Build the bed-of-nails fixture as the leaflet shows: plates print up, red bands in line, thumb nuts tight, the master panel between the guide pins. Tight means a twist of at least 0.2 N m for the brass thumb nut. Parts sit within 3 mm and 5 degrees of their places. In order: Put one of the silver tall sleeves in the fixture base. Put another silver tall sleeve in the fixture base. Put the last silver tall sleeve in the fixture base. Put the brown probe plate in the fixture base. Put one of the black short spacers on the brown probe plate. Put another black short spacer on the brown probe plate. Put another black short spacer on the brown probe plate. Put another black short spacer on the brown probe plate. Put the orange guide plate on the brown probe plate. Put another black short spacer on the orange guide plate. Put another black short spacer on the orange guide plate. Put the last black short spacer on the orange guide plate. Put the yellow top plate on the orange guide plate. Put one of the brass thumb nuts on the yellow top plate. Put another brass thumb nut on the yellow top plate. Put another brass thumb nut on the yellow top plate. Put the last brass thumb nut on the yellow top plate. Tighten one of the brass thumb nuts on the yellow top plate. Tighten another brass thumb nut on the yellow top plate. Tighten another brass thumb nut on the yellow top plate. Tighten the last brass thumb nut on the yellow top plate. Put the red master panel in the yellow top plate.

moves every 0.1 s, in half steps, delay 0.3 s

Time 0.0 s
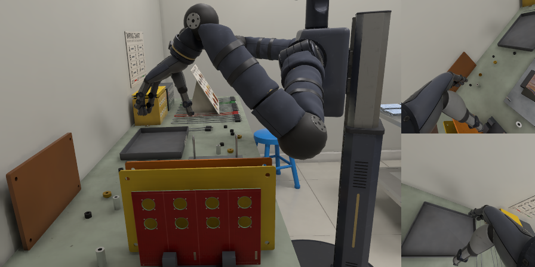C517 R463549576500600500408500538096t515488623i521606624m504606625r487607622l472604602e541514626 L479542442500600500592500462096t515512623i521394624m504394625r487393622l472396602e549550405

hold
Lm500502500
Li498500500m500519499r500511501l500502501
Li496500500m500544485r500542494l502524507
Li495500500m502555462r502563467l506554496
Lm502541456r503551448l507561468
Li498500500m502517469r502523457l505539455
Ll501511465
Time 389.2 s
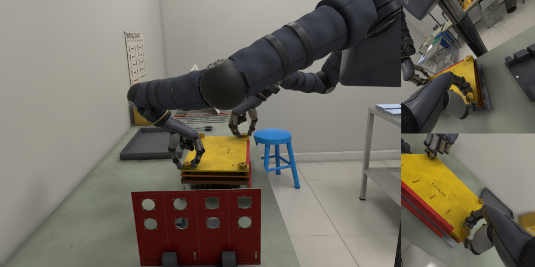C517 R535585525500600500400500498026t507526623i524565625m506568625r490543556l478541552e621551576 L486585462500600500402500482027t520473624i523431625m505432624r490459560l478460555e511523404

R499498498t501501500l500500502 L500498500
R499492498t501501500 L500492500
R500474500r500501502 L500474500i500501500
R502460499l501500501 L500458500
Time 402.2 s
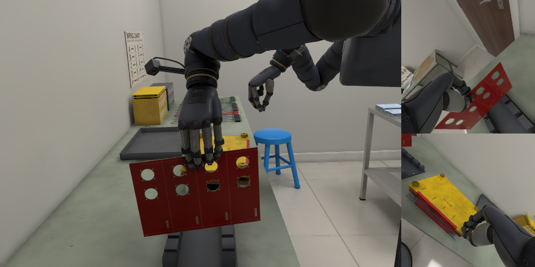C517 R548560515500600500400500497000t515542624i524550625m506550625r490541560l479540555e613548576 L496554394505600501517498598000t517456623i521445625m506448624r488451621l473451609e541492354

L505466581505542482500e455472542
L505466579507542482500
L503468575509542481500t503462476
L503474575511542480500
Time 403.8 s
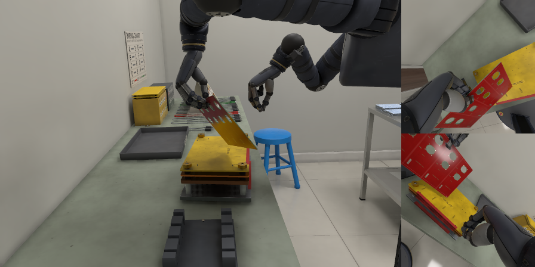C517 R548560516500600500400500497000t515542624i524550625m506550625r490541560l479540555e613548576 L502544466556582491583444509000t517456623i522446625m506448624r488451621l473451609e509482393

L506536583519522485500
L505532555513512490500
L501526528506504495500t502462477i497525487
L501516508
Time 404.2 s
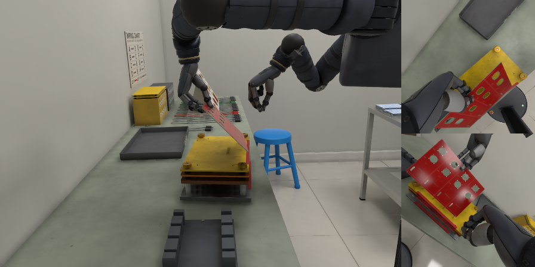C517 R548560516500600500400500497000t515542624i524550625m506550625r490541560l479540555e613548576 L504551486566574489571433479000t517456623i522446625m506448624r488451621l473451609e504487407

hold
hold
hold
L498506496503498503500
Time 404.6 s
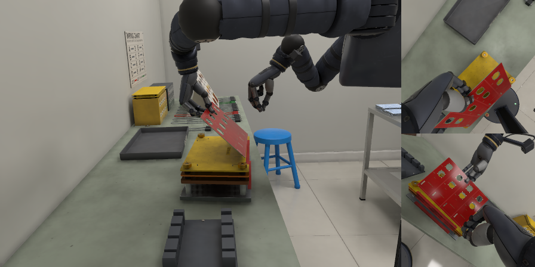C517 R548560516500600500400500497000t515542624i524550625m506550625r490541560l479540555e613548576 L505556495569571489566431470000t517457623i522446625m506448624r488451621l473451609e503492413

L498512495506498504500
L500510496
L501504497502498499500
hold
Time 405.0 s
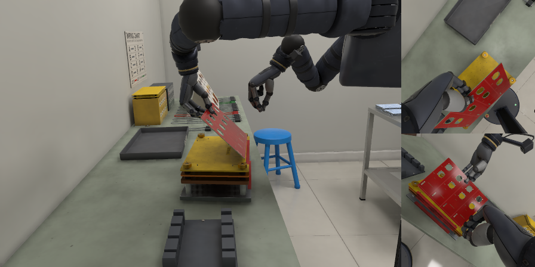C517 R548560516500600500400500497000t515542624i524550625m506550625r490541560l479540555e613548576 L504557494568572491567433470000t517456624i521446625m506448624r488451621l473451609e503492412

hold
R485512481500492500500 L501504502499500498500t502462477i498526486m499510495
R469524459500484500500 L499510503498500496500
R462528454500482500500 L496514502500500496500
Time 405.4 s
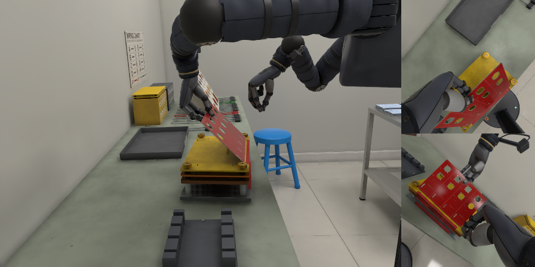C517 R548560516500600500400500497000t515542624i524550625m506550625r490541560l479540555e613548576 L504558494568573493568434469000t517457624i521446625m506448624r488451621l473451609e503493410

R460528454500482500500 L494514501
R463528455500482500500 L487520501
R464528455498482501500 L479530503e499508512
R466528458498484501500 L476538504
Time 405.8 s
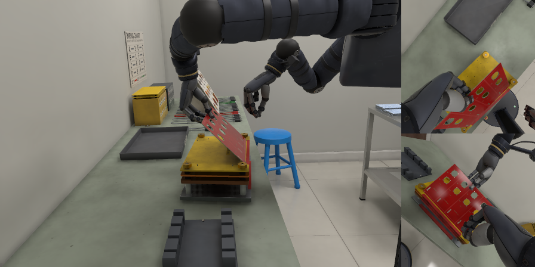C517 R542564509500600500401500488000t515542624i524550625m506550625r490541560l479540555e609549572 L504560494570572493567432470000t516456624i520445625m504448624r488451621l473451609e503494411

R466528463501488502500 L477542503
R468526468501492502500 L481544502
R471524474 L486544502t502463477i499527485r501505498
R472524477 L489544500
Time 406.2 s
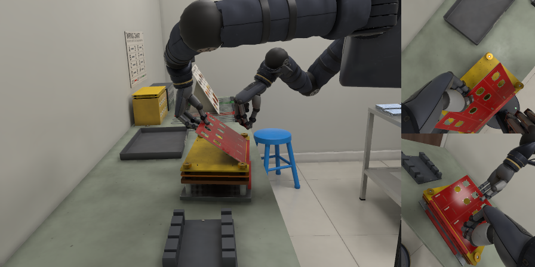C517 R534570499501600500403501475000t515542624i524550625m506550625r490541560l479540555e602551566 L500566495570571493566432469000t516456624i520445625m503448625r488450621l473451609e503497414

R476524480 L492544501
R486514489 L498530501t501463477r501506497l502504498
hold
hold
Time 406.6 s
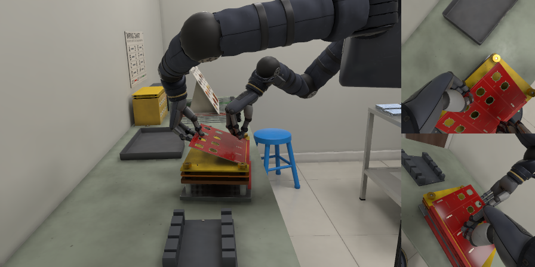C517 R527576493500600501404501471000t515542624i524550625m506550625r490541560l479540555e598552560 L495575495570571493566431469000t516456624i520445625m503448625r488450621l472448610e503502417

hold
Lt501463478l504506498
R500500500
R498510501 L504510500497500503500
